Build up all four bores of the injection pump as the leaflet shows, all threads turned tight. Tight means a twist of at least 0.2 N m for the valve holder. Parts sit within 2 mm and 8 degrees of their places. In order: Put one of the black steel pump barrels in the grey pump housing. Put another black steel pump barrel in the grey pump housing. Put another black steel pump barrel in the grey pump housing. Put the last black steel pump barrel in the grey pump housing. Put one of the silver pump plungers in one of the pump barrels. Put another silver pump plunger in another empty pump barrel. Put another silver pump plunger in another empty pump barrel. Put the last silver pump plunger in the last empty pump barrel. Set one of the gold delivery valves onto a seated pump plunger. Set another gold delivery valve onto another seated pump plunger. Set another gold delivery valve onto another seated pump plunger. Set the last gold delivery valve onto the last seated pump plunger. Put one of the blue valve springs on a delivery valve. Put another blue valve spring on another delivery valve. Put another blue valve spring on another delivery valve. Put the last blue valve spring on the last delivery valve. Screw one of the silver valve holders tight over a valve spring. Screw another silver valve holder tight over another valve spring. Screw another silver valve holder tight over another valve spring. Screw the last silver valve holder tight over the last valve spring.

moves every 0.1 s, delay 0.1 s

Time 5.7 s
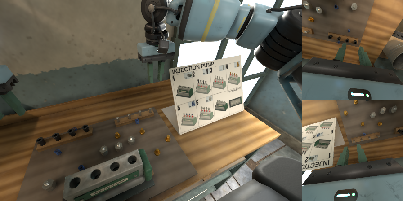C540 R501564350500600500408500461026e568519315 L398567306500600499408499460038e379525232 E478539

R490548524 L480543517e500520507
R492549520 L482545515
R494550516500500500500 L486547511
R495550512 L489546508
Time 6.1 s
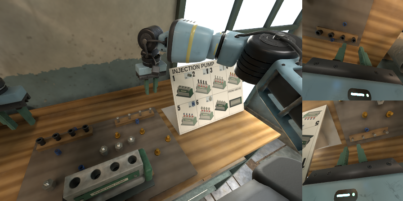C540 R497586359501600500408501460026e562530318 L390587312500600499408499460038e379535236 E478539

R497542507 L494538505
R499532503 L498529502
R499516500 L500515500
R500505499
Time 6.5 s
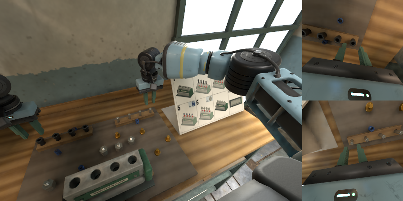C540 R497600361501600500408501460026e560538319 L388600314500600499408499460038e379542237 E478539

hold
hold
E502501
E519507
E547516
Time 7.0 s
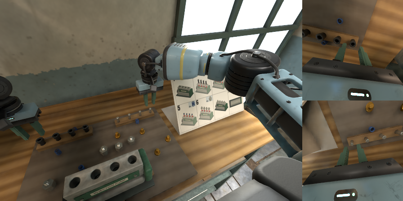C540 R497600361501600500408501461026e560537319 L388600314500600499408499460038e379542237 E478539

E575526
E589531
E581528
E554519
